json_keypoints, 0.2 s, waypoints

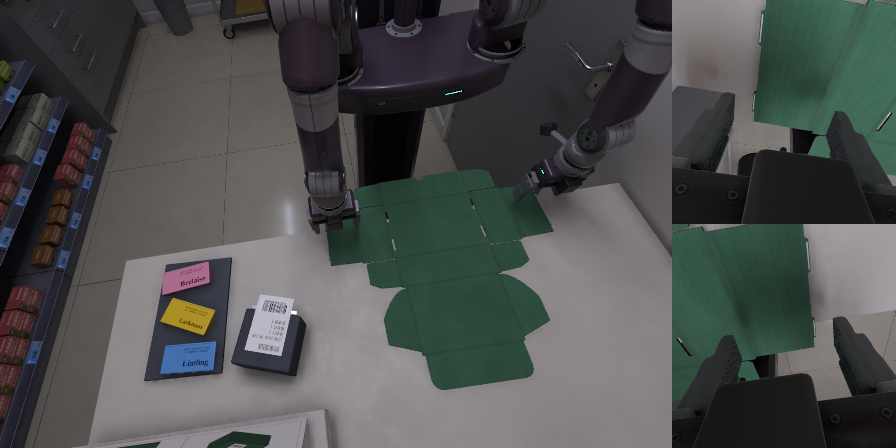R 355 -243 920, -14 2 -99, 0 -100 -2, 84. L 353 247 920, -14 -3 -99, 0 -100 3, 84. Base. Camera 752 -236 1605, -50 -1 -87, 13 99 -9
{"right": {"points": [372.2, -245.1, 1039.2, 355.3, -190.7, 921.5, 355.6, -294.6, 919.3]}, "left": {"points": [370.6, 250.8, 1039.1, 353.5, 195.3, 921.8, 353.2, 299.7, 919.0]}, "base": [0.0, 0.0, 0.000]}

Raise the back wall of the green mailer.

{"right": {"points": [354.0, -250.4, 1043.9, 360.8, -203.0, 923.8, 355.0, -298.8, 924.0]}, "left": {"points": [357.6, 249.4, 1045.6, 367.7, 202.5, 925.5, 363.3, 298.8, 926.2]}, "base": [0.4, 0.8, 0.000]}
